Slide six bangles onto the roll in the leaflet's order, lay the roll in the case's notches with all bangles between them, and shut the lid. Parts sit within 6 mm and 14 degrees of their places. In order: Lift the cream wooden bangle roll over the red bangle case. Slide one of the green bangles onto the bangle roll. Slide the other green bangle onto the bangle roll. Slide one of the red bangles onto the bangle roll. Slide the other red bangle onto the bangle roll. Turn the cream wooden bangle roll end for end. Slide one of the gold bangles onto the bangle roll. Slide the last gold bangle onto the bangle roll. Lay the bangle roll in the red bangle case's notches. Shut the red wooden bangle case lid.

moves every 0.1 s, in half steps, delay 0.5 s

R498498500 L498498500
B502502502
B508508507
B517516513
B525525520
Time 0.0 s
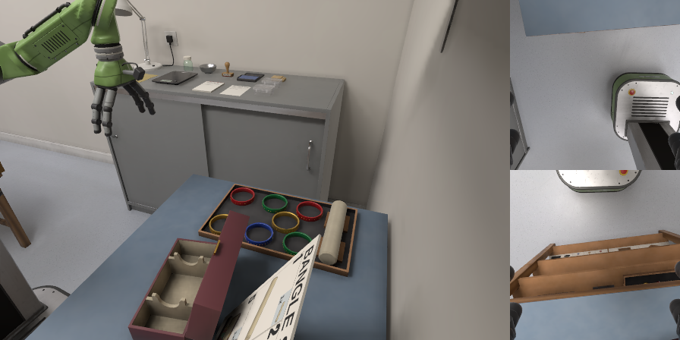C533 R370581348500600500544500590126t518426647i518574647m482574647r482426647e298544344 L418576434500600500455500410126t518574647i518426647m482426647r482574647e346541433

B532533526
R511504507 B537539532
B542544535
B545547538
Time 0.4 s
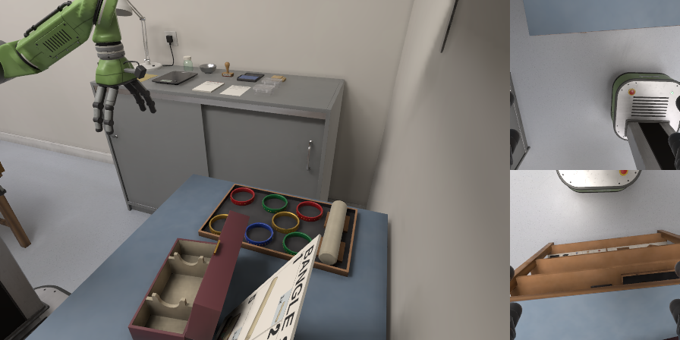C533 R374581350500600500543500590126t518426647i518574647m482574647r482426647e303544346 L420575437501600500457501410126t518574647i518426647m482426647r482574647e349540435

L496498501 B547549540
B547549540
B546548539
B543545536
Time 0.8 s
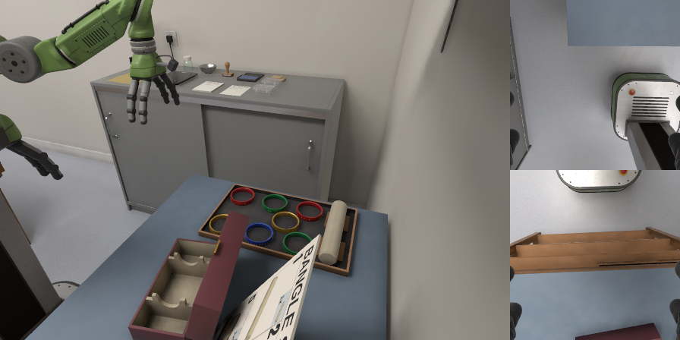C533 R396581363500600500536500593126t518426647i518574647m482574647r482426647e321544352 L435576454500600500464500407126t518574647i518426647m482426647r482574647e361541444

B539541533
B534535528
B527528523
B520520517
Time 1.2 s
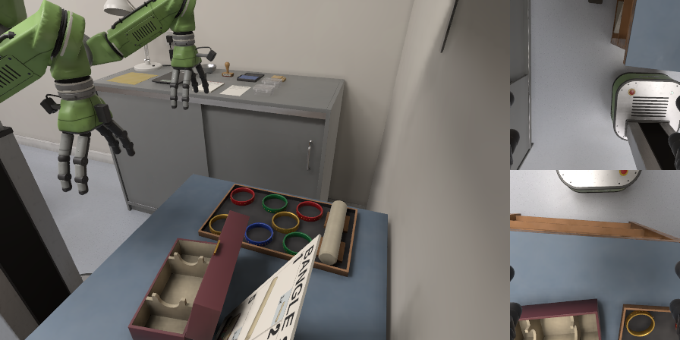C533 R429581390500600500524500597126t518426647i518574647m482574647r482426647e359544371 L456576484500600500476500403126t518574647i518426647m482426647r482574647e386540467

B512512510
hold
hold
B500500500
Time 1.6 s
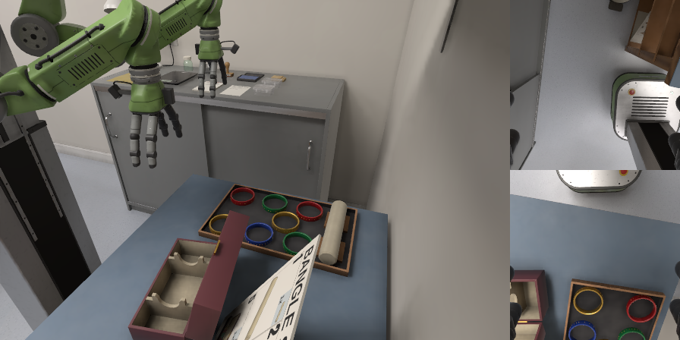C533 R448581408499600500516501599126t518426647i518574647m482574647r482426647e376544382 L468577505500600500484500401126t518574647i518426647m482426647r482574647e397540480

B502501502
B503503502
B504504503
B504504503
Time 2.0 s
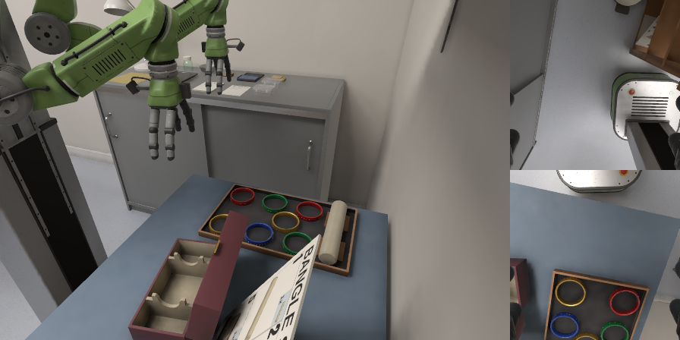C533 R453581414500600500514500599126t518426647i518574647m482574647r482426647e384544387 L470576511500600500486500401126t518574647i518426647m482426647r482574647e401540486

B505504504
B505505504
B505505504
B505506505
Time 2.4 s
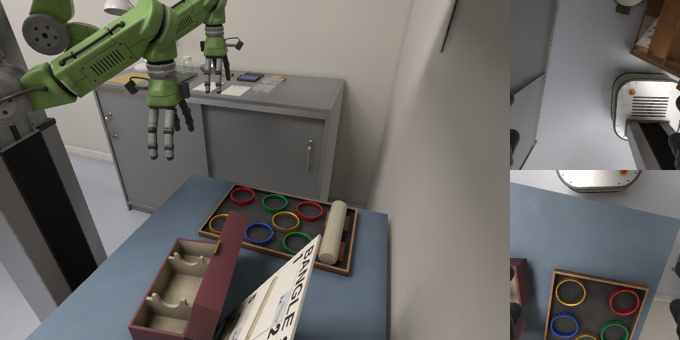C533 R454581415500600500513500599126t518426647i518574647m482574647r482426647e386544388 L471576512500600500487500401126t518574647i518426647m482426647r482574647e403540487

B506506505
B507507506
B508507506
B508508506
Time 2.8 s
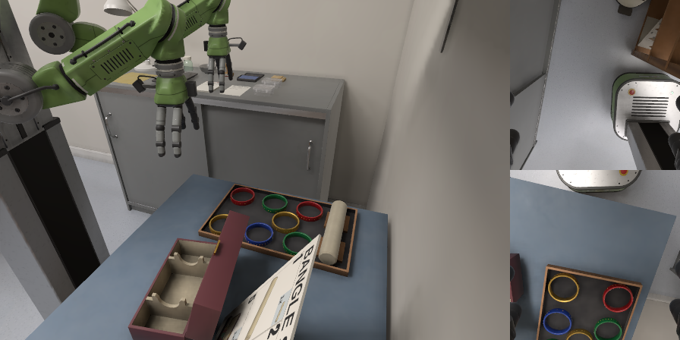C533 R456581417500600500512500599126t518426647i518574647m482574647r482426647e388544390 L472576514500600500488500401126t518574647i518426647m482426647r482574647e404540489

B508508506
B508508506
B508507507
B507507507
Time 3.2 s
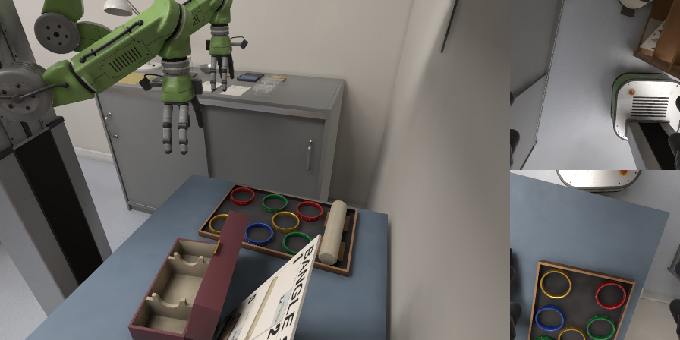C533 R460581422500600500510500599126t518426647i518574647m482574647r482426647e393544393 L474576519500600500490500401126t518574647i518426647m482426647r482574647e407540492

B507508507
B508508506
B508508506
B508507506
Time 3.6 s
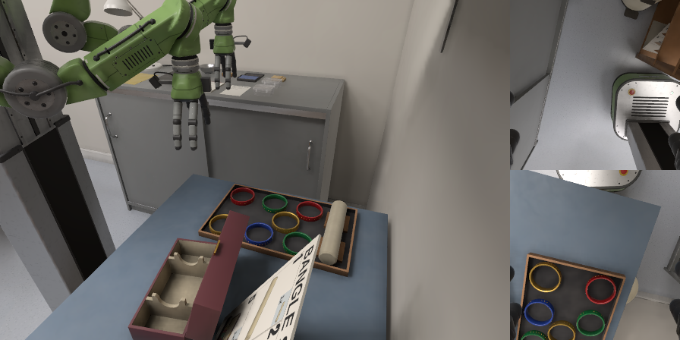C533 R463581426500600500509500600126t518426647i518574647m482574647r482426647e396544396 L476576523500600500491500400126t518574647i518426647m482426647r482574647e409540495

B507507506
B507507506
B507507505
B506506505
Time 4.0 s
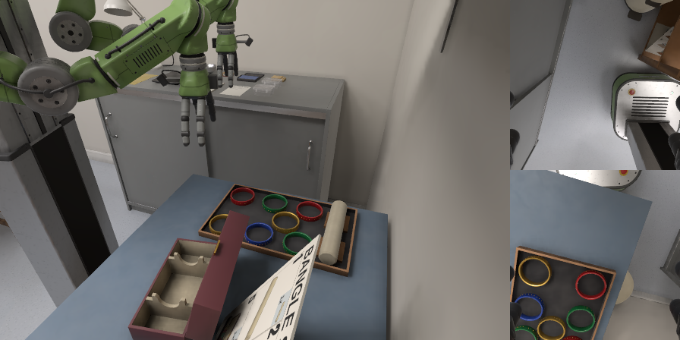C533 R467581430500600500507500600126t518426647i518574647m482574647r482426647e400544399 L477576528500600500493500400126t518574647i518426647m482426647r482574647e411540499

B505505505
B505505504
B505505503
B504504503
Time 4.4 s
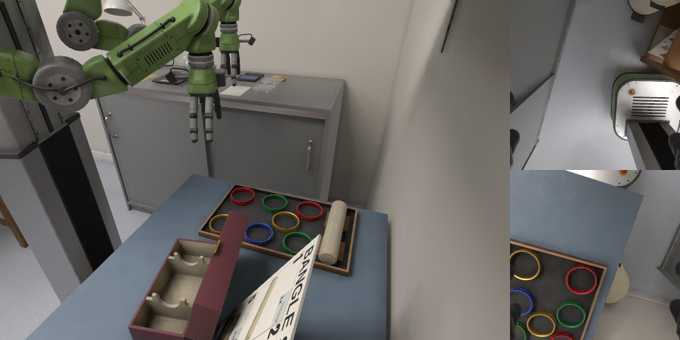C533 R470581435500600500505500600126t518426647i518574647m482574647r482426647e405544403 L479576533500600500495500400126t518574647i518426647m482426647r482574647e413540503

B503503503
B503503503
hold
B501501501
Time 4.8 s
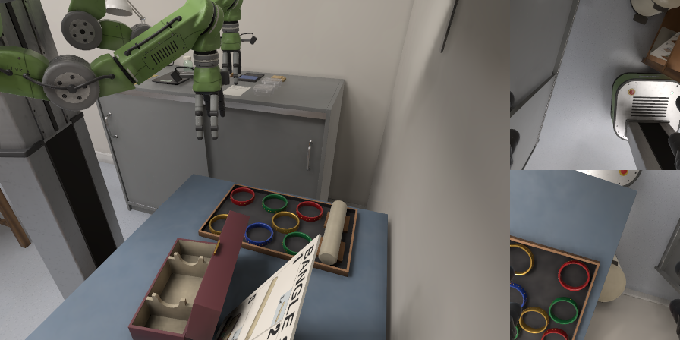C533 R473581439500600500504500600126t518426647i518574647m482574647r482426647e408544406 L481576537500600500496500400126t518574647i518426647m482426647r482574647e416540506

hold
hold
hold
hold
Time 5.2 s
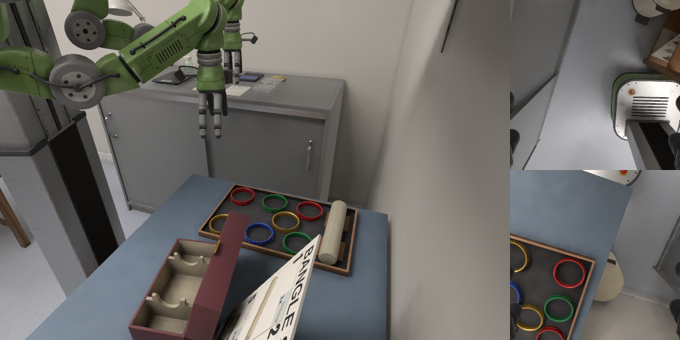C533 R474581441500600500503500600126t518426647i518574647m482574647r482426647e410544407 L481576539500600500497500400126t518574647i518426647m482426647r482574647e416540507

hold
hold
hold
hold
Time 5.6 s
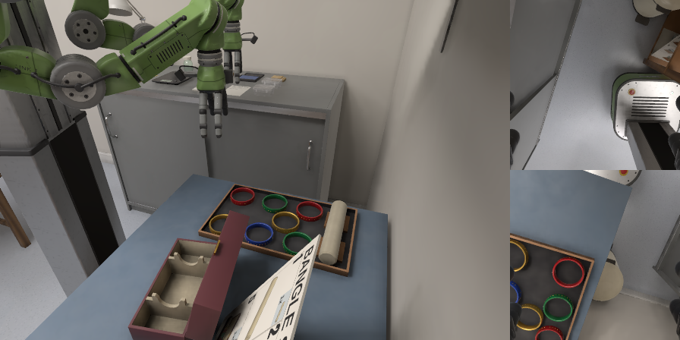C533 R474581441500600500503500600126t518426647i518574647m482574647r482426647e410544407 L481576539500600500497500400126t518574647i518426647m482426647r482574647e416540507

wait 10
R498504500 L498504500
R498518500e500518500 L498516500e500518500
R498532500e500534500 L499532498e500534500
R499546498e500546500 L499546498e500546500
R499552498e500552500 L498552500e500552500
R498550500e500550500 L498550500e500550500
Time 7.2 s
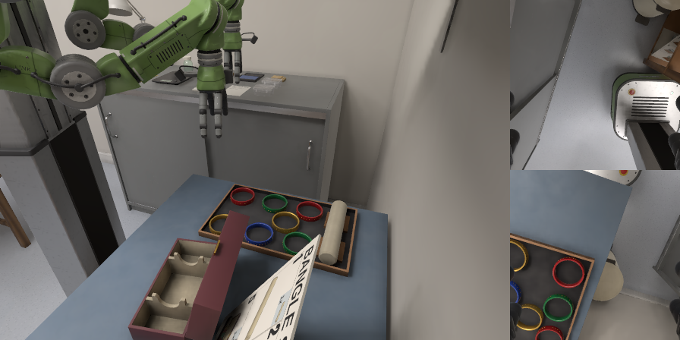C533 R474581441500600500503500600126t518426647i518574647m482574647r482426647e410544407 L481576539500600500497500400126t518574647i518426647m482426647r482574647e416540507

R498544500e500546500 L496544499e500546500
R498542500e500544500 L496540499e500544500
R497542497e500544500 L498540500e500544500
R496542499e500544500 L499542498e500544500
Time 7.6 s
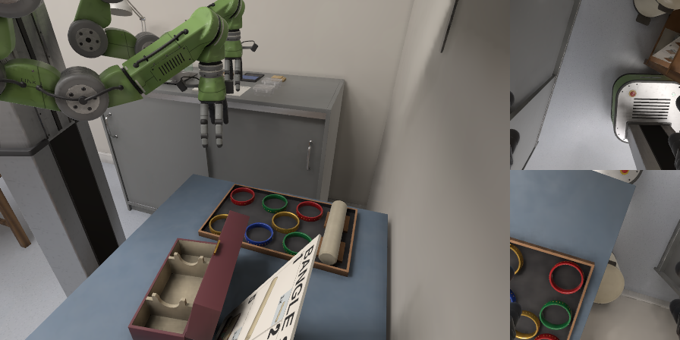C533 R474591441500600500503500600126t518426647i518574647m482574647r482426647e410554407 L481586539500600500497500400126t518574647i518426647m482426647r482574647e416550507

R498536500e502538500 L499536498e500538500
R498524500e503528503 L498524500e501528502
Re502512500 L498508500
R499500498
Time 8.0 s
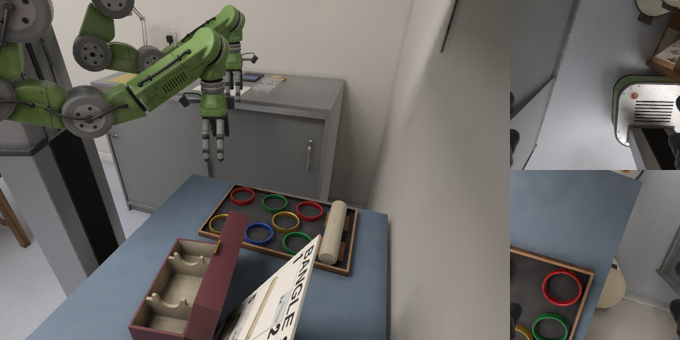C533 R474601441500600500503500600126t518426647i518574647m482574647r482426647e410563407 L481595539500600500497500400126t518574647i518426647m482426647r482574647e416559507

Re502500500 Le502500500
hold
hold
R521500483500490500500t500504500i500496500m500496500r500504500 L516506471497510495500t500495500i500505500m500505500r500495500
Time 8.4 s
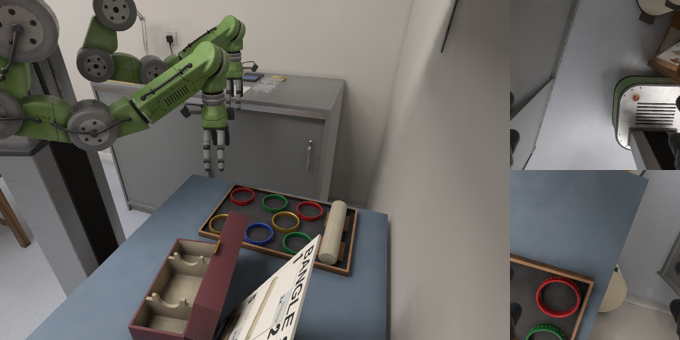C533 R474606441500600500503500600126t518426647i518574647m482574647r482426647e410569407 L481601539500600500497500400126t518574647i518426647m482426647r482574647e416565507

R546500464500478500500t500510500i500490500m500490500r500510500 L535514443492522490500t500490500i500510500m500510500r500490500
R567498447500470500500t500512500i500488500m500488500r500511500 L544518424488528489500t500488500i500512500m500512500r500488500
R577498439500466498500t500510500i500489500m500489500r500511500 L543518420489528487500t500490500i500511500m500511500r500489500
R580498436500462498500t500507500i500489500m500489500r500511500 L540518415489530487500t500493500i500511500m500511500r500489500
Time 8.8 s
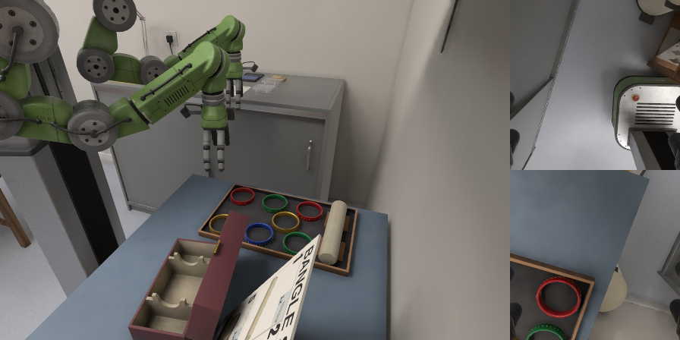C533 R474606441500600500503500600126t518426647i518574647m482574647r482426647e410569407 L481601539500600500497500400126t518574647i518426647m482426647r482574647e416565507

R580498436500462498500t500505500i500489500m500489500r500511500 L537516412487532484500t500495500i500511500m500511500r500489500
R578496437499462498500t500505500i500489500m500489500r500511500 L535518412487532484500t500495500i500511500m500511500r500489500
R580496438499462498500t500506500i500489500m500489500r500511500 L534518414489534485500t500494500i500509500m500509500r500491500
R582496438500462498500t500507500i500489500m500489500r500511500 L532518415492536483500t500493500i500504500m500504500r500496500
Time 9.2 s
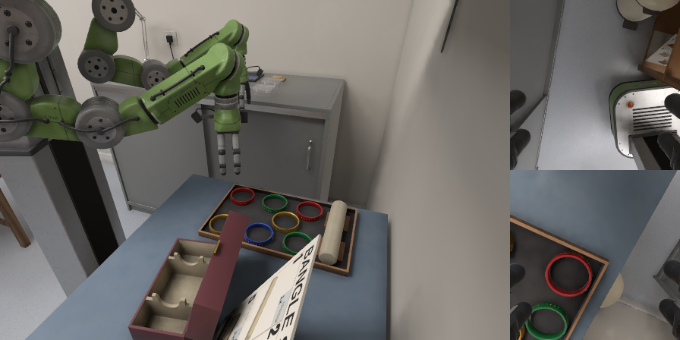C533 R487606431499600500483500599106t518439647i518561647m482561647r482438647e418567408 L490604525506600493479495402107t518561647i518439647m482439647r482561647e418569506

R582498436500464498500t500508500i500489500m500489500r500511500 L531518419492536483500t500492500i500503500m500503500r500497500
R580498436499464496500t500509500i500490500m500490500r500510500 L529518427496534484500t500499500i500506500m500506500r500494500
R580496438499462496500t500509500i500495500m500495500r500505500 L526516437498534483500t500489500i500524497m500524497r500476497
R580496438501462496500t500509500i500496500m500496500r500504500 L526516447501534482500t500499500i500501500m500501500r500500499
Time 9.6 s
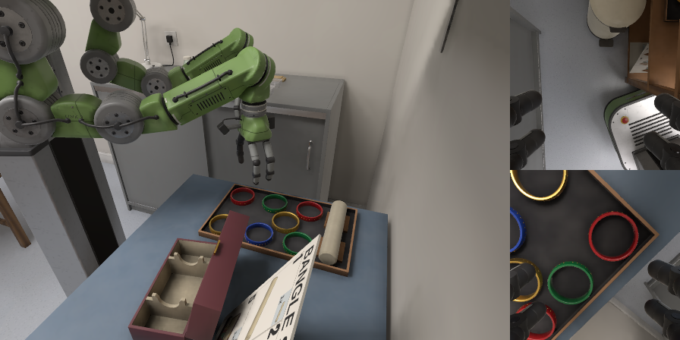C533 R505606418499600500456500590086t518446647i518548647m482548647r482451647e432563406 L498608507513598483456491411087t518554647i518451647m482451647r482549647e419575503

R582496438500462498500t500509500 L527518457502534482500t500498499i500494500m500494500r500506500
R582498438499464498500t500507499i500487498m500487498r500514498 L529518468506532483500i500488501m500488501r500512501
R579500440499464496500t500501500i500499500m500499500r500501500 L527516476511530482500
R569514449499464496500t500501500 L527514484513530483500
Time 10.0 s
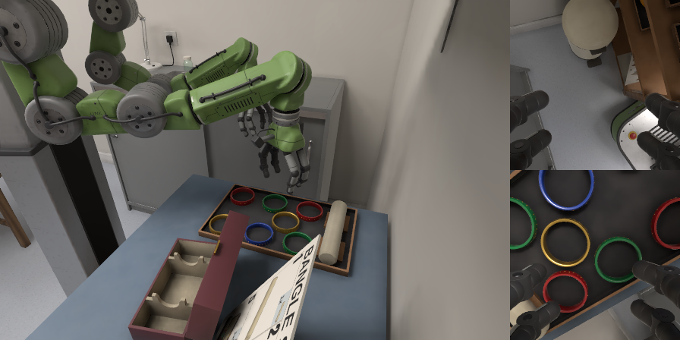C533 R522606405499600500434499575064t518456647i518537647m482537647r482463647e447557402 L505612491519595477434495425072t518548647i518460647m482460647r482540647e421579501

R553530462499466496500e552492480 L525514492515530483500e509506498
R534538480499472496500i500503500m500503500r500497500 L523512498516530486500
R517536490501480496500 L520510503518528488500
R506520500 L512504503513518491500
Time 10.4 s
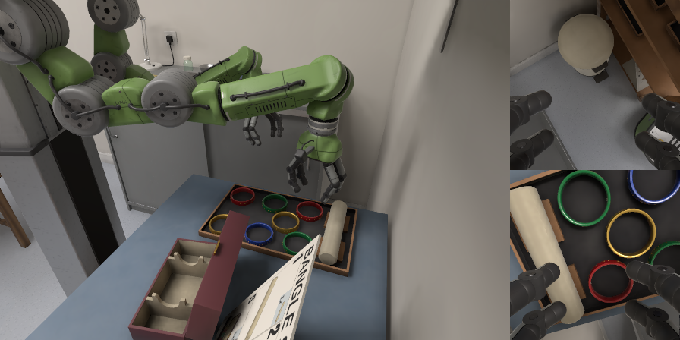C533 R539606392498600500416498555048t518465647i518529646m482529646r482471646e463548396 L512616483525594476418507443074t518545646i518455647m482455647r482545647e423583499

hold
R497498503499500498500 Le508512500
hold
hold
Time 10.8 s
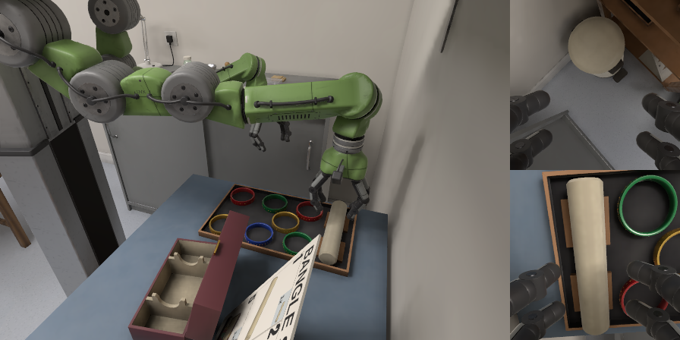C533 R548612387499600500407499538053t518465647i518534647m482534647r482465647e471546394 L517619482529594480410520461075t518546646i518455647m482455647r482545647e424584498

L500498500
hold
R494498500
hold
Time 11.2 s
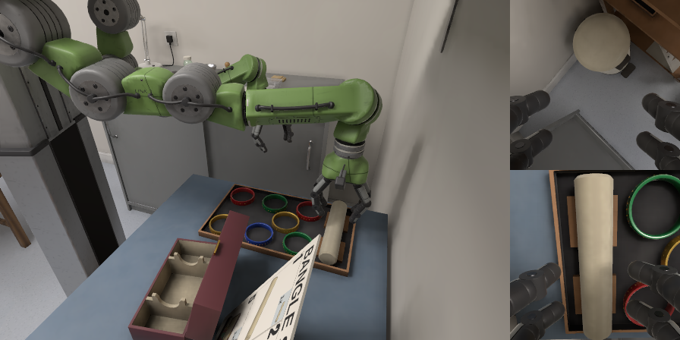C533 R548614387500600500406500535054t518465647i518535647m482535647r482465647e471546393 L518619483531594482409524467075t518546646i518455647m482455647r482545647e425585498

hold
hold
L498498501
hold
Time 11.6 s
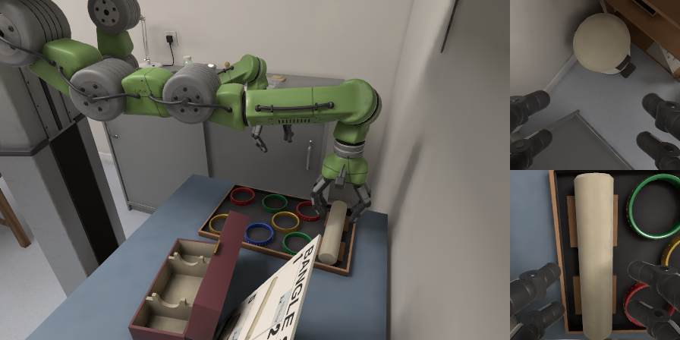C533 R548614387500600500406500535054t518465647i518535647m482535647r482465647e471547394 L518619483531594482409524466075t518546646i518455647m482455647r482545647e425585498

R496510499 L501500502505508497500
R496532499 L511504507512520493500
R496550501e504506499 L515506512518528492500e515512498
R498552500 L515506514522532493500
R498544501 L512504518522532493500
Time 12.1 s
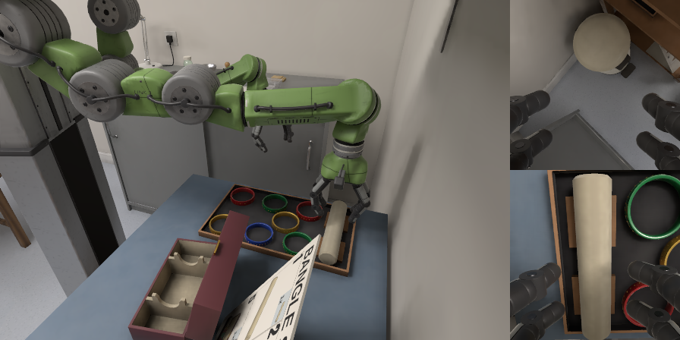C533 R548614387500600500407500535054t518465647i518535647m482535647r482465647e471547394 L518619483531594482409524466075t518546646i518455647m482455647r482545647e425585498

R498534500 L508500518522532493500
R496524501t500506500i500494500m500494500r500506500 L501500519522532495500
Rt500512500i500489500m500489500r500511500 L498498518521532497500
R496500501t500505499i500493499m500493499r500507499 L496498517520532501500
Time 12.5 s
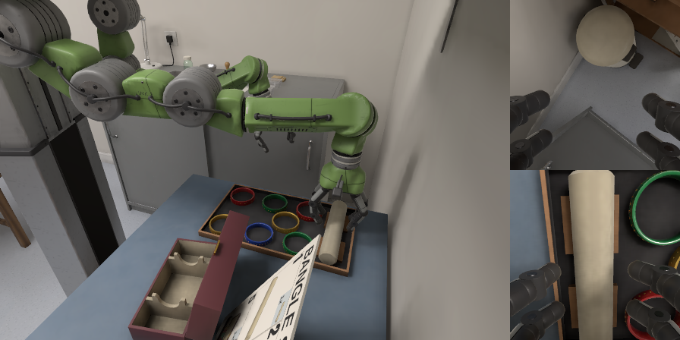C533 R548621387500600500407500535054t518465647i518535647m482535647r482465647e471548393 L520620485532594487406530483075t518546646i518455647m482455647r482545647e427586497

Rt500515495i500477493m500477493r500523493 L494496517520532503500
Rt500501500i500497500m500497500r500503500 L490494516518532502500
Rt500508498i500489497m500489497r500511497 L486494515517532504500
Rt500520493i500472489m500472489r500528489 L482492514515532506500
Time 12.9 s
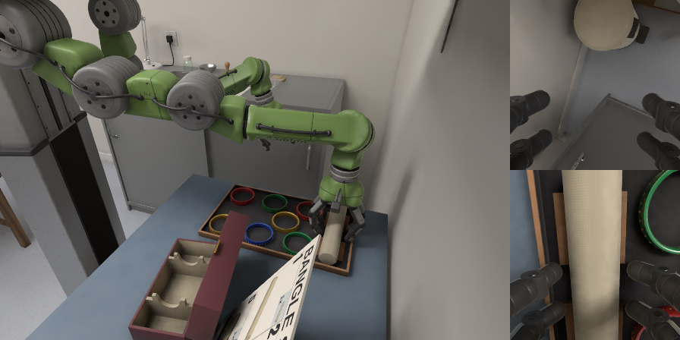C533 R548628386500600500406500535048t518468647i518533647m482533647r482467647e472550393 L522621489533594494407534511075t518546646i518455647m482455647r482545647e428588497

Rt500532485i500457477m500457477r500543477 L480490514513532507500
Ri500457476m500457476r500543476 L480490514513532507500
Ri500457477m500457477r500542477 L478490513512532509500
R496480501 L478490513510534511500
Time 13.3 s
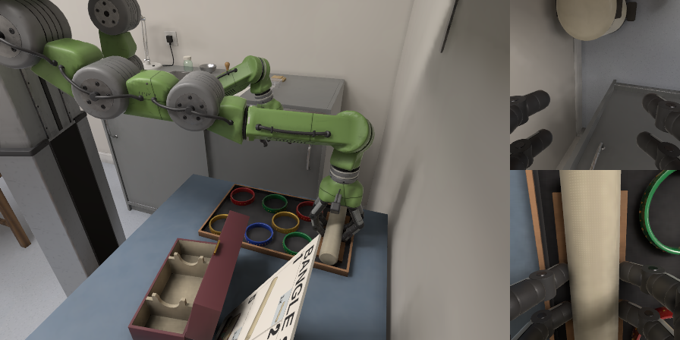C533 R548629386500600500407500535035t518474646i518526646m482526646r482474646e472550393 L520620493530595500413528540075t518546646i518455647m482455647r482545647e429587497

R496452501r500542478e494494500 L478490513509534513500
R486428507500498500500e484500504 L478488515509536513500e509494504
R467420514500496500500e469506509 L477486517507536512500e510500502
R441436528500492500500 L477488519505536512500
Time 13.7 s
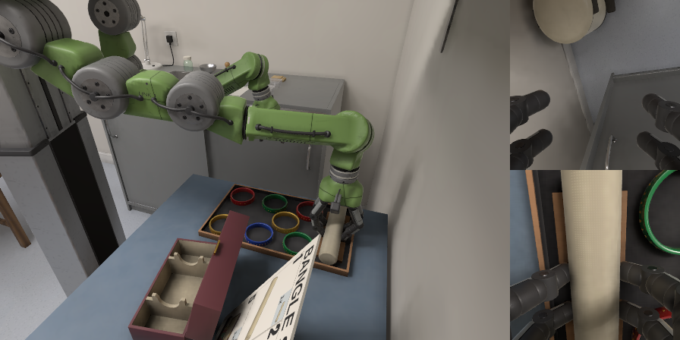C533 R548629386500600500407500535032t518476645i518525646m482525646r482476645e472550393 L516618495526597502424519562075t518546646i518455647m482455647r482545647e428587498

R417462541500486502500 L480486522505538512500
R401488547499484504500 L482486522505538514500
R400496551501484502500 L486484523503536513500
R400498551501484502500 L488486524501534511500
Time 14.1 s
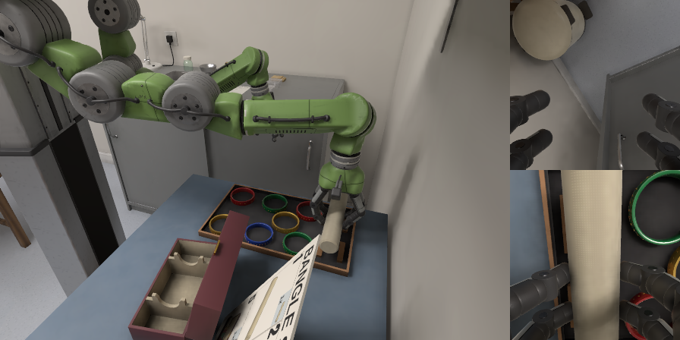C533 R547618387500600500406500535032t518476645i518525646m482525646r482476645e470550394 L512617498519598503439510579075t518546646i518455647m482455647r482545647e429585498

R401496549501482504500 L487488526502534509500
R401496549499482504500 L489488526502532509500
R401496549499484504500 L492486525500530508500
R401498549499484504500 L492486523500528508500
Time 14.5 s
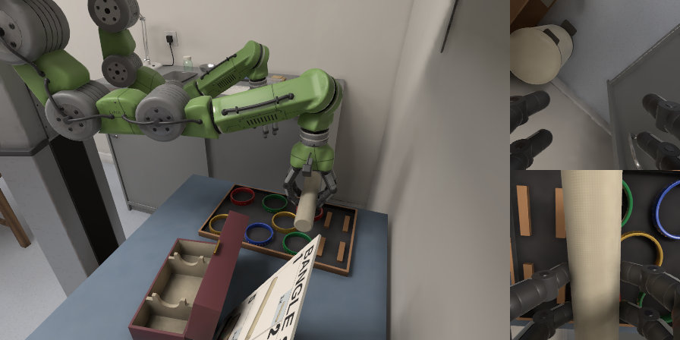C533 R530611396502600500403502526032t518476645i518525646m482525646r482476645e455558398 L508614502511599502462502593075t518546646i518455647m482455647r482545647e431584500

R403498550501484504500 L492486523500526506500
R412498546501484504500e434522506 L494490517499520504500
R429498536501488502500e452524502 L496494507500510502500
R453500521501492502500e471516501
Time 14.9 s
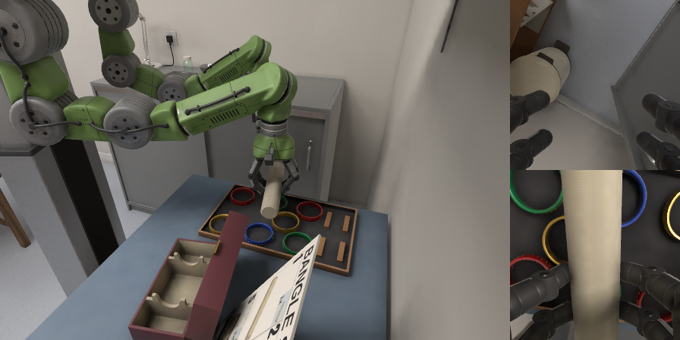C533 R507610407502600500401502513032t518476645i518525646m482525646r482476645e431565402 L506611508503600500488500599075t518546646i518455647m482455647r482545647e433579502

R477500509
hold
R498500500500500502500
hold
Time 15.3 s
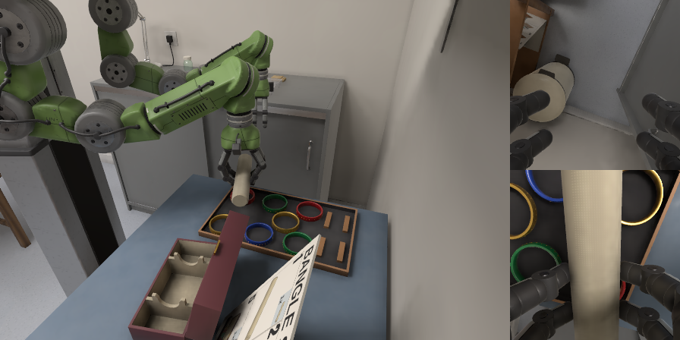C533 R490609416502600500400502502032t518476645i518525646m482525646r482476645e416569404 L505609512500600500503500600075t518546646i518455647m482455647r482545647e434575503

hold
hold
hold
L496498499
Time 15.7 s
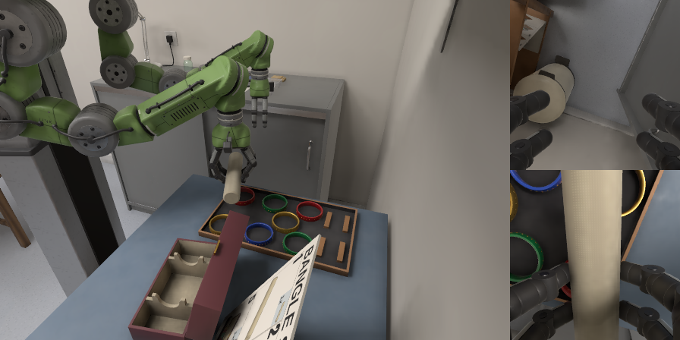C533 R487609417500600500400500501032t518476645i518525646m482525646r482476645e414570404 L505609512500600500503500600075t518546646i518455647m482455647r482545647e434574503

hold
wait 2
R498494500 L496494499
R498480500e502482500 L496480499e500480500
R498466500e502466500 L498466500e500464500
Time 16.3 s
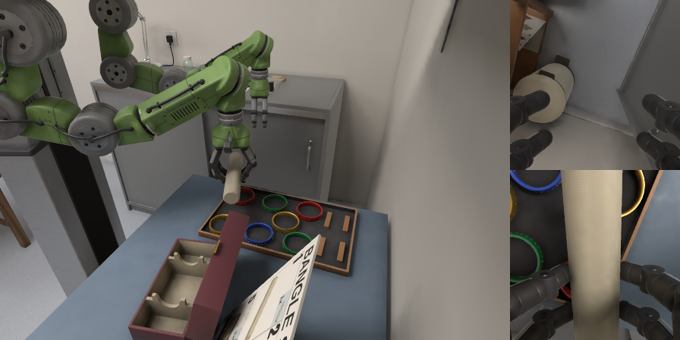C533 R487609417500600500400500501032t518476645i518525646m482525646r482476645e414570404 L505609512500600500503500600075t518546646i518455647m482455647r482545647e433574503

R498458500e502458500 L498458500e502458500
R498462500e502464500 L498462500e502464500
R498476500e502476500 L498476500e502478500
hold
hold
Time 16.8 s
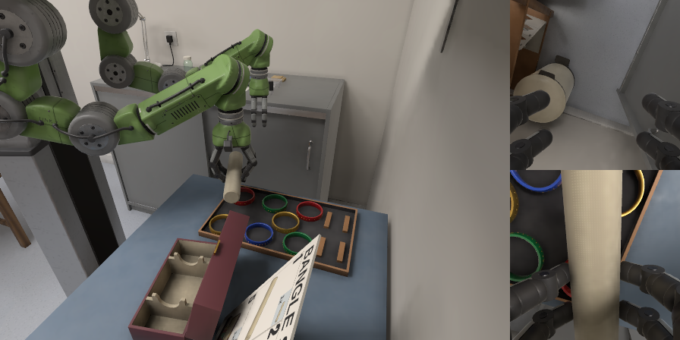C533 R487608417500600500400500501032t518476645i518525646m482525646r482476645e414568404 L505608512500600500502500600075t518546646i518455647m482455647r482545647e433573503

hold
hold
hold
B499497496
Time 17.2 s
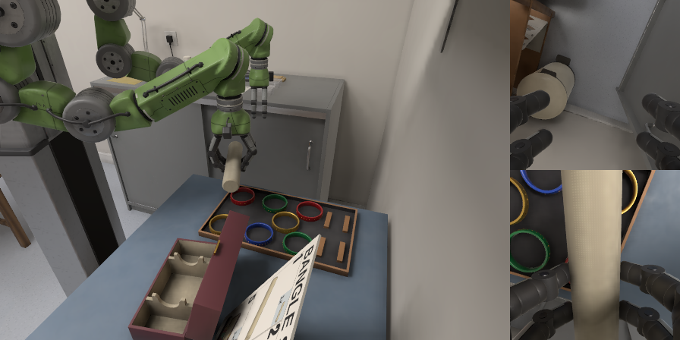C533 R487600417500600500400500501032t518476645i518525646m482525646r482476645e414561404 L505600512500600500503500600075t518546646i518455647m482455647r482545647e433565503

B495487483
B490474466
B485462450
R492498483 B482454439
